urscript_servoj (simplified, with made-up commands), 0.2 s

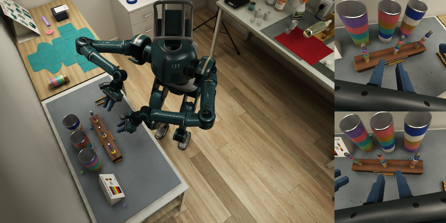R joints 114 53 -105 134 -116 88 97, 445 -212 225, 62 -18 -76, -27 -96 1, 26. L joints 93 23 -93 97 -103 42 22, 517 -90 198, 36 -65 -67, -87 -49 1, 25. Torso joints 358. Base. Camera 921 413 1287, -48 -24 -84, -44 90 -1
right: servoj([1.9979, 0.9180, -1.8282, 2.3365, -2.0276, 1.5377, 1.6945])
right: rq_move(195)
left: servoj([1.6242, 0.3939, -1.6227, 1.7012, -1.7979, 0.7282, 0.3797])
left: rq_move(196)
set_torso([0.358])
set_base([0.000, 0.000, 0.0000])

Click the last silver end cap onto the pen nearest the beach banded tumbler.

halt
